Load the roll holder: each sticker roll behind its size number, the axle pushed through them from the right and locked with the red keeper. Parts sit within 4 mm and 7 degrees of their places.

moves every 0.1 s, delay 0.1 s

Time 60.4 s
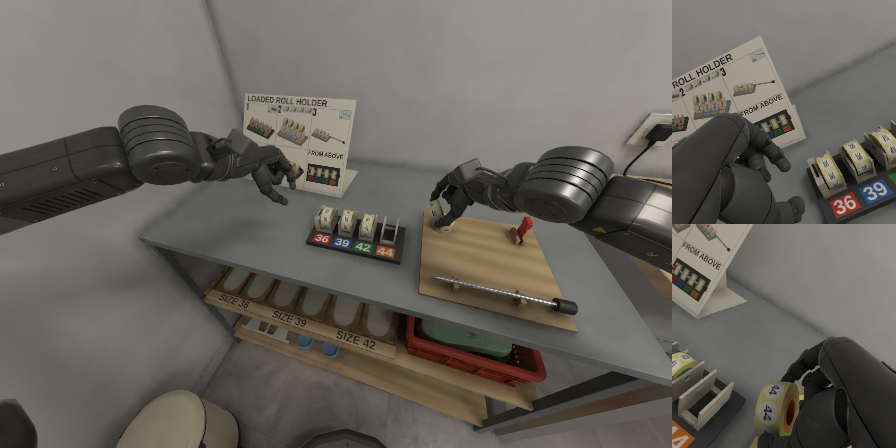C542 R552579347466591524512479597034t515514624i515580625m506546563r490542556l478541551e623557259 L475565347532593516472526407015t515474624i515432626m506456575r490460566l479461560e382537282

R480500508503503519500
R480503508503503518500
R479506508503503518500
R481508507502503517500
R484510506502503515500
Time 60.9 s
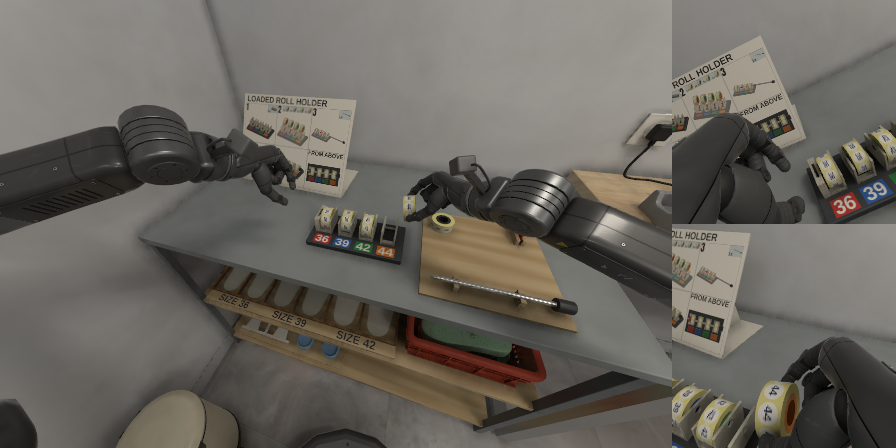C542 R540580352440574531525481595034t514514624i515580625m506546563r489543556l478541551e620567261 L475565347532593516472526407015t515474624i515432626m506456575r490460566l479461560e382537282

R488511504502502511500e494518502
R492510502502501507500e496512501
R496505500e497507500
R499502499500500501500e498504500
Re499500501
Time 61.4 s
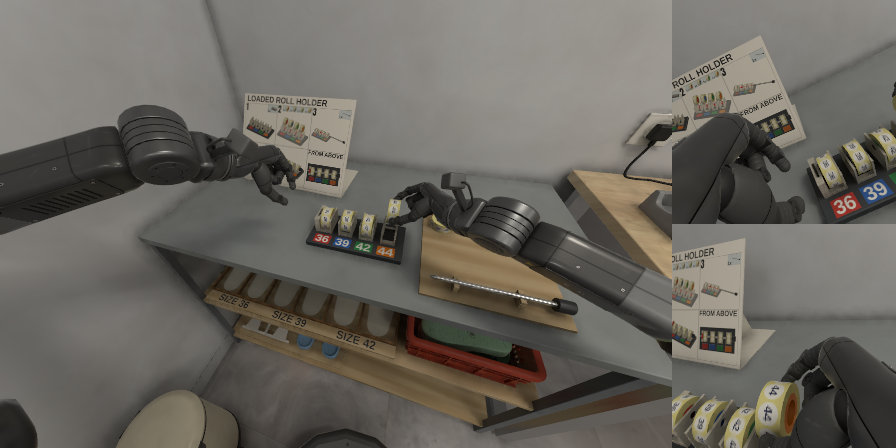C542 R535585354431564534530482594034t514514624i515580625m506546563r489543556l478541551e618574262 L475565347532593516472526407015t515474624i515432626m506456575r490460566l479461560e382537282

hold
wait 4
R501498499
hold
hold
hold
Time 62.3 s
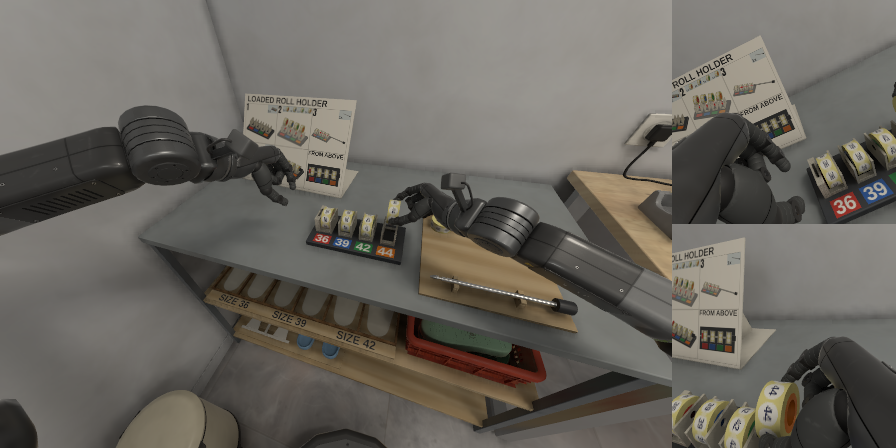C542 R535585354430564534530483594034t514514624i515580625m506546563r489543556l478541551e618573262 L475565347532593516472526407015t515474624i515432626m506456575r490460566l479461560e382537282

R500501499500501500500t502518498
R500505499
R499511498500501500500
R500514499500501499500
R499514499499501496500
R499511499498502493500
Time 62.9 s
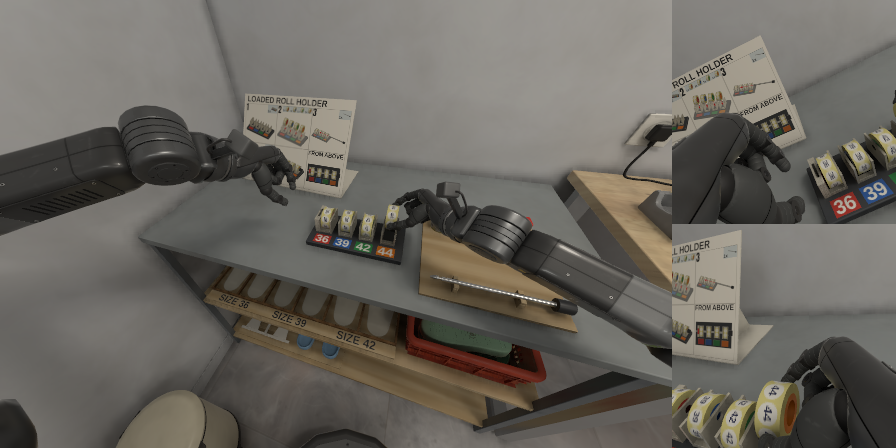C542 R535590354432565535531483593034t514514624i515579625m506546563r489543556l478541551e617576262 L475565347532593516472525407015t515474624i515432626m506456575r490460566l479461560e382537282

R498508499497502489500
R498506499496502487500
R498505500495503486500
R498505499495503485500
R499504499495503485500
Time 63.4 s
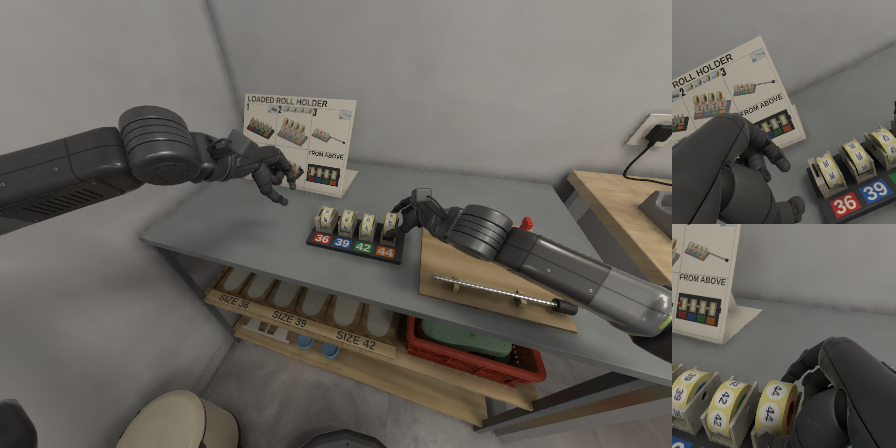C542 R534595354449580532531482593034t515514624i515579625m506546563r489543556l478541551e613572268 L475565347532593516472526407015t515474624i515432626m506456575r490460566l479461560e382537282

R499504500495503487500
R499503500496502490500
R499502499498501493500
hold
hold
